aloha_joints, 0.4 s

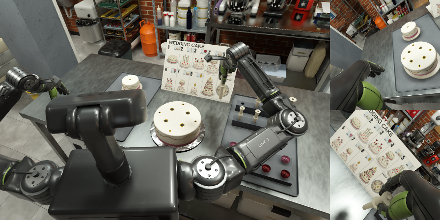R joints 89 62 -66 91 70 -81 30, 561 -371 234, 1 -1 -100, 100 -7 1, 15, tips 15 31 124, 23 60 125, 6 62 125, -10 43 56, -22 42 51. L joints 94 77 -65 116 81 -86 37, 442 347 252, -1 0 -100, -100 1 1, 96, tips 15 12 123, 21 -106 124, 4 -106 125, -13 -107 122, -28 -104 102. Torso joints 447. Base. Camera -220 -146 826, 71 5 -70, 1 -100 -7
[1.643, 1.342, -1.142, 2.018, 1.408, -1.509, 0.648, 1.00, 0.015, 0.012, 0.123, 0.021, -0.106, 0.124, 0.004, -0.106, 0.125, -0.013, -0.107, 0.122, -0.028, -0.104, 0.102, 1.560, 1.076, -1.149, 1.587, 1.219, -1.419, 0.524, 0.15, 0.015, 0.031, 0.124, 0.023, 0.060, 0.125, 0.006, 0.062, 0.125, -0.010, 0.043, 0.056, -0.022, 0.042, 0.051, 0.447, 0.000, 0.000, 0.000]

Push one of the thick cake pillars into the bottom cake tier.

[1.642, 1.343, -1.143, 2.019, 1.407, -1.508, 0.648, 1.00, 0.015, 0.012, 0.123, 0.021, -0.106, 0.124, 0.004, -0.106, 0.125, -0.013, -0.107, 0.122, -0.028, -0.104, 0.102, 1.590, 0.946, -1.161, 1.762, 1.153, -1.557, 0.819, 0.01, 0.016, 0.041, 0.121, 0.023, 0.056, 0.124, 0.006, 0.057, 0.123, -0.010, 0.042, 0.056, -0.021, 0.041, 0.052, 0.447, 0.000, 0.000, 0.000]
